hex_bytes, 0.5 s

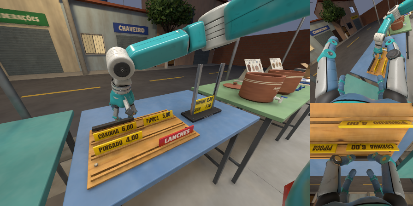R -130 223 369, -17 93 32, -93 -25 25, 42, tips 0 -28 123, 28 0 123, 0 28 123, -27 0 123. L -343 -59 74, 43 7 90, 86 -33 -39, 126, tips 0 73 123, 73 0 123, 0 -73 123, -73 0 123. Base. Head -37 25. Camera 336, 0 43 90, 100 0 0

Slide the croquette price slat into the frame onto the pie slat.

8B69838587EC7F0805AAA800800800800800800800800800800800800800800800800800800000800800800800800800800800800800800800800800800800800
